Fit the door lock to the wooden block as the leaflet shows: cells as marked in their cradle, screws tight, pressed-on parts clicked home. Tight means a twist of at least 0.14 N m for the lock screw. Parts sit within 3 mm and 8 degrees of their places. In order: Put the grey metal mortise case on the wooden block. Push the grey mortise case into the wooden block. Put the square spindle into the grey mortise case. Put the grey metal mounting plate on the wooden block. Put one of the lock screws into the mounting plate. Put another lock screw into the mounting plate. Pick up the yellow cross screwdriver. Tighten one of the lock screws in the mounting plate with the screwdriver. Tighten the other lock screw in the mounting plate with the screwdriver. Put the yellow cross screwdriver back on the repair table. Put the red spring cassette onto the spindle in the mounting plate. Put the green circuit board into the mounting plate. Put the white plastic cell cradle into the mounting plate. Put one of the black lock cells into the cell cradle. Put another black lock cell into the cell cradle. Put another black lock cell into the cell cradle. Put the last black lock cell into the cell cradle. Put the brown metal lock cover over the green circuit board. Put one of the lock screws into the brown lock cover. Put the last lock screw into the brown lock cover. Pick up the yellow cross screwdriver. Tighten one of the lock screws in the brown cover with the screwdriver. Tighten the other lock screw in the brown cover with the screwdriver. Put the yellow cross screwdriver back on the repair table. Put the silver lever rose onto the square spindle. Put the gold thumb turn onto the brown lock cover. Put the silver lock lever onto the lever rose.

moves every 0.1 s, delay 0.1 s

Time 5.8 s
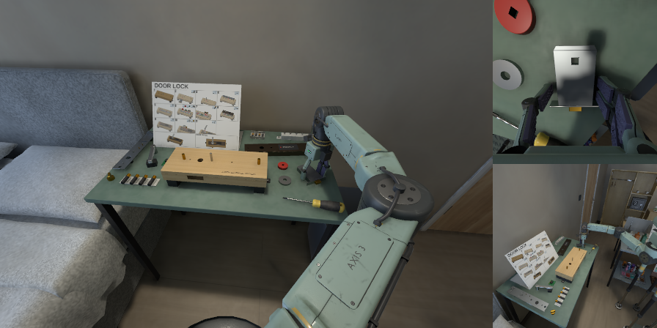C540 R567630395500600500593500537074e564568305 E484540

R500500500500500500460
R500500500500500500460
R500500500500500501460
R500500500500500501490
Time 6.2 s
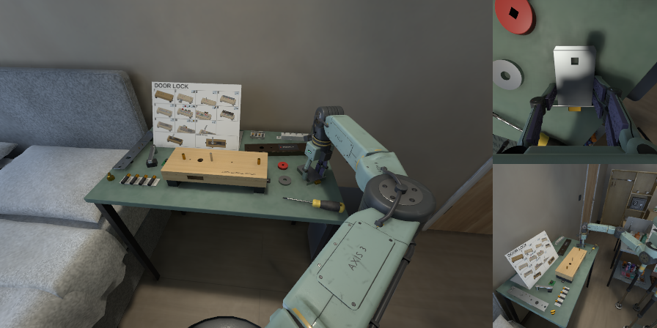C540 R567630395500600500593500537058e564568305 E484540

R500500500500500500490
R500500500500500500490
hold
hold
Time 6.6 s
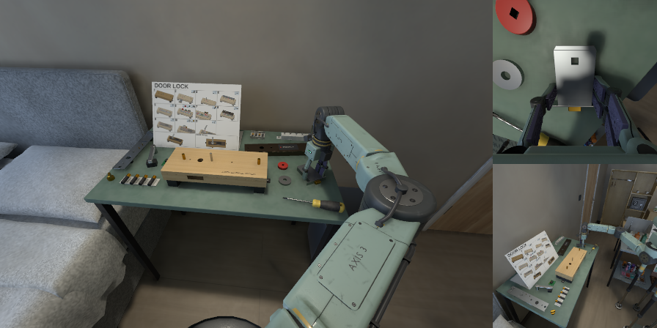C540 R567630395500600501593500537058e564568305 E484540

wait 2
R500491500
R499479499
R497464499
R493453498500501500500
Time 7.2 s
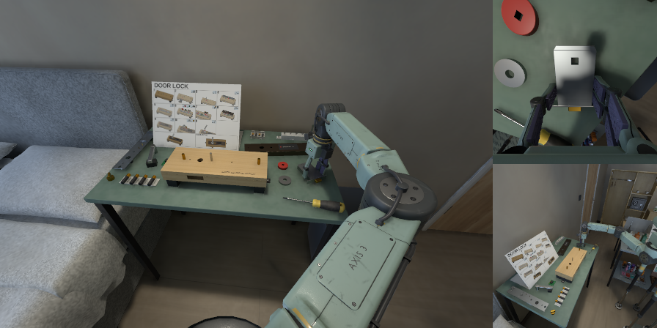C540 R566622395500600500593500537058e564564304 E484540

R481454494500503500500
R468462490500504500500
R458470486500505500500
R452477484500506500500
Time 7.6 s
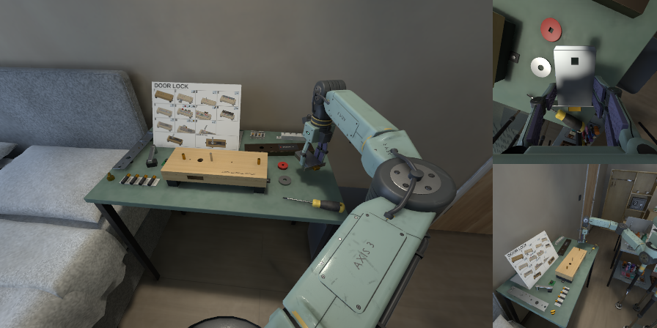C540 R554605391500600501595499532058e563554301 E484540

R447483483500506501500
R444487482499507501500
R441490481499508501500
R440492481500507501500
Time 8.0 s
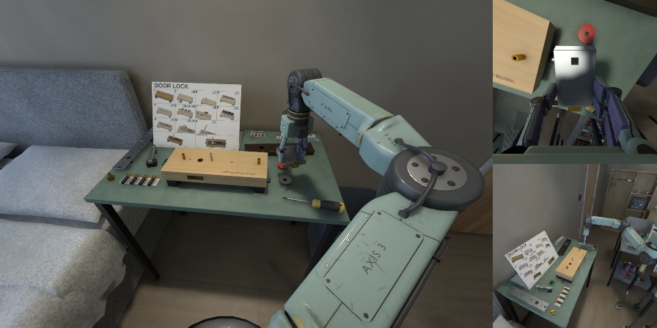C540 R533600384500600500597499523058e562548300 E484540

R439494481500507501500
R439495481499508501500e490497510
R438496480499508501500e488502515
R441496481500507500500e485499515
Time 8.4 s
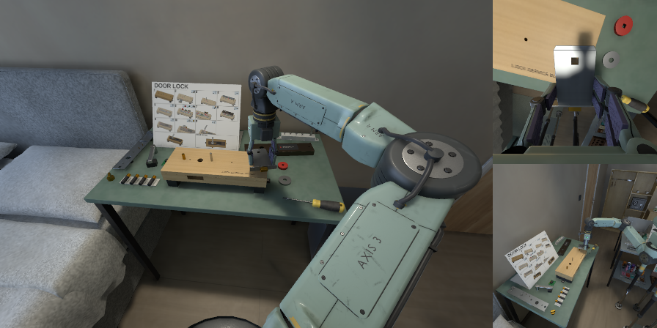C540 R507598376500600500599500512058e558546303 E484540

R439496481500507500500e481494516
R439495481500507501500e479502521
R441496481500507501500e477505523
R441497481500507501500
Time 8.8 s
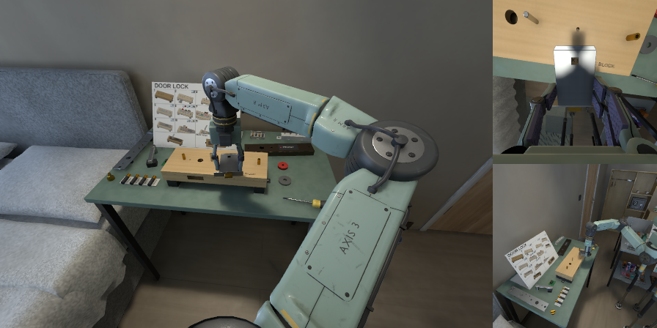C540 R477596367500600500600500500058e549546312 E484540

R441499481500507500500
R447505483500507500500e471508522
R463519488500505501500e482521520
R480531494
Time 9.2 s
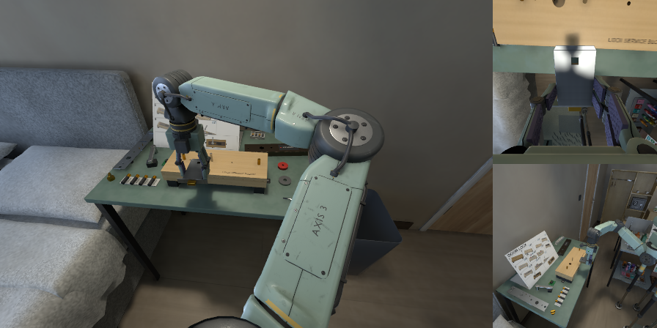C540 R457598360500600500600500491058e537548321 E484540

R493533498
R497530498
R499525499
R500520500
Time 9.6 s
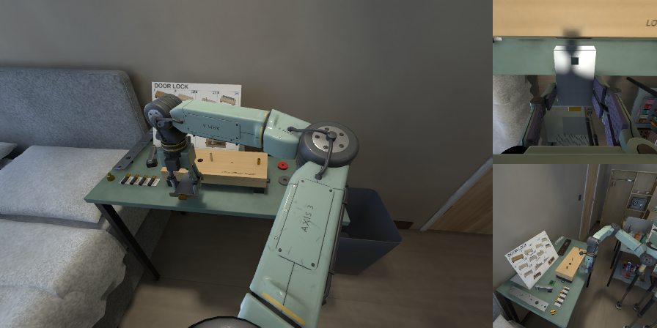C540 R453613359500600500599500490058e536554324 E484540

R501510500
R500502500
hold
hold
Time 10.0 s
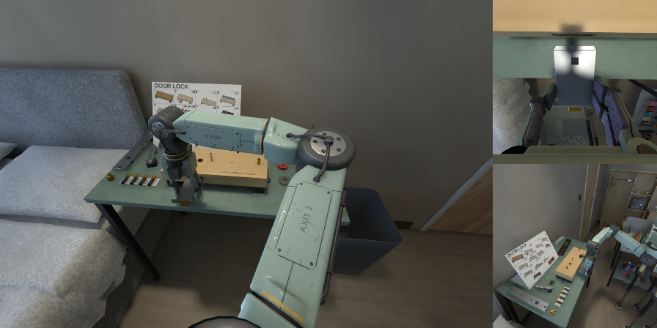C540 R453617359500600500599500490058e537556324 E484540

R501499500501501500500
R500498501505501499500
R500498503508501499500
R500498504506500499500
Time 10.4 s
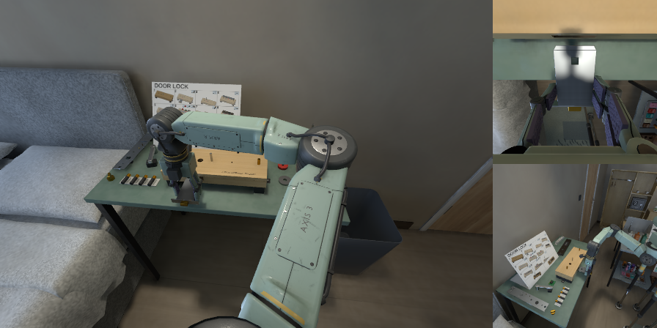C540 R453617360501600507599500489058e537554323 E484540

R501498505
R501499506
R500499505
R500499505
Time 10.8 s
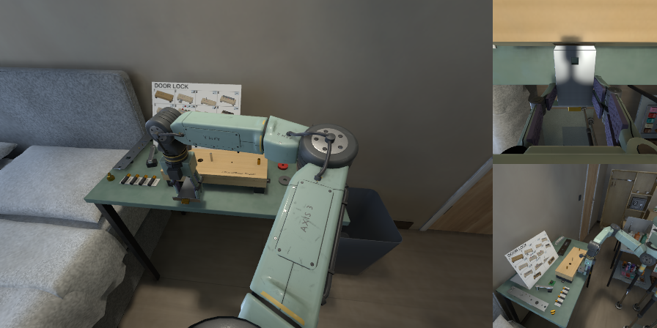C540 R453617362501600508599500489058e537554323 E484540

R501499505
R501499507
R500499500
hold
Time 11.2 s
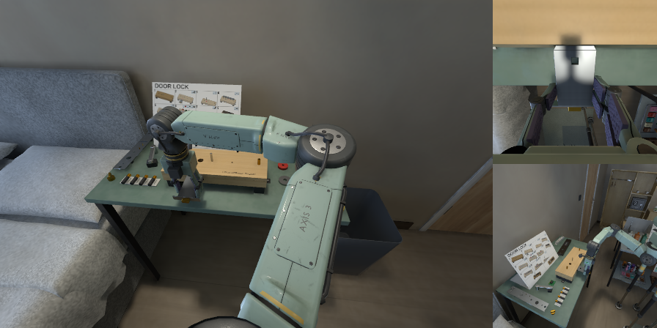C540 R453617362501600507599500489058e536554324 E484540

hold
hold
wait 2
R500498499
R500498498
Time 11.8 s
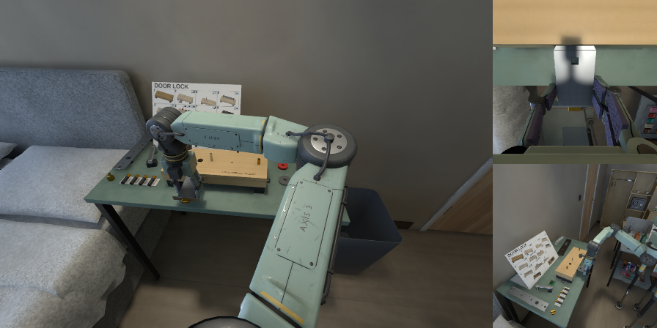C540 R453617362501600508599500489058e537554323 E484540

R500498498
hold
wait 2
R500499502
R501499504
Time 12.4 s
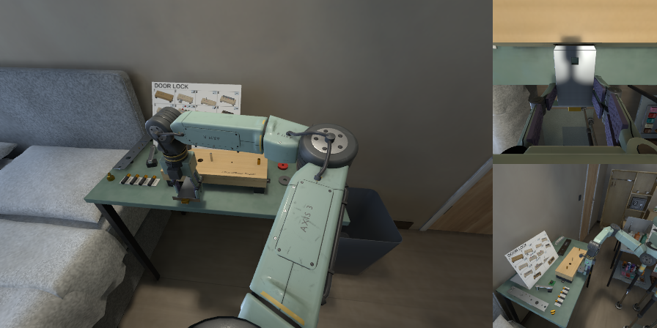C540 R453616362501600508599500489058e537554323 E484540

R501499506
R501499507
R500499500
hold
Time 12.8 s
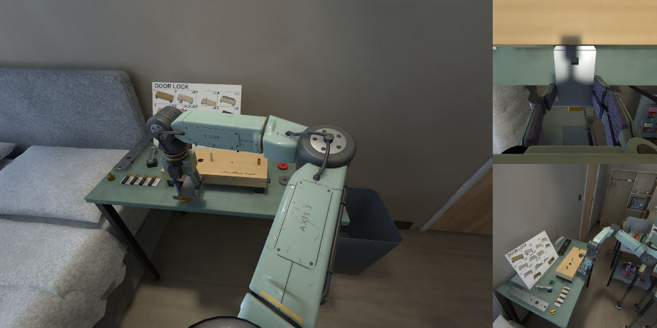C539 R453616363501600507599500489058e536554324 E484540

hold
hold
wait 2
R500499499
R500500498
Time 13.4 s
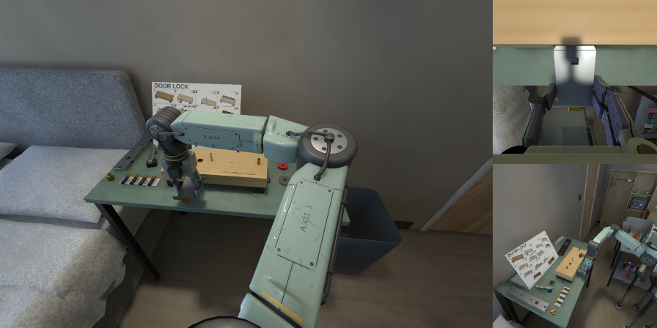C540 R453617362501600508599500489058e537554323 E484540

hold
hold
R500499499
hold
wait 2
